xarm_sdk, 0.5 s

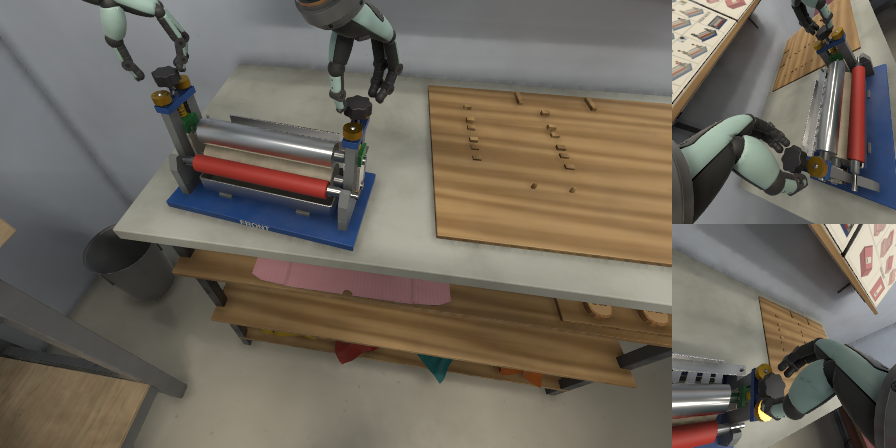R 591 -27 202, -1 3 -100, 59 -81 -3, 41, tips 12 12 104, 18 66 105, 4 66 106. L 666 245 203, 1 3 -100, -57 82 2, 41, tips 13 -13 104, 18 -66 105, 4 -67 105. Base. Head 0 34. Camera 234 2 401, 62 0 -78, 0 -100 0
right.set_servo_cartesian([591.5, -26.9, 202.5, -178.4, -0.3, 36.1])
right.set_gripper_position(431)
right.move_thumb(12.4, 12.4, 104.1)
right.move_index(17.8, 65.6, 105.0)
right.move_middle(3.7, 66.1, 105.5)
left.set_servo_cartesian([665.7, 245.2, 203.5, 178.9, 1.8, -145.5])
left.set_gripper_position(436)
left.move_thumb(12.8, -12.6, 104.3)
left.move_index(17.5, -66.3, 105.0)
left.move_middle(3.5, -66.7, 104.6)
base.move(0.0, 0.0, 0.0)
head.move(0.0, 34.4)

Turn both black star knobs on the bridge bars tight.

right.set_servo_cartesian([557.5, -120.2, 216.5, -179.0, -0.2, 64.9])
right.move_thumb(12.0, 12.2, 104.0)
right.move_index(17.7, 65.6, 104.9)
right.move_middle(3.7, 66.0, 105.6)
left.set_servo_cartesian([571.1, 227.9, 219.8, 179.8, 0.8, -113.6])
left.set_gripper_position(437)
left.move_thumb(12.6, -12.7, 104.3)
left.move_index(17.8, -66.6, 104.6)
left.move_middle(3.8, -66.7, 104.7)
base.move(0.0, -0.1, 0.0)
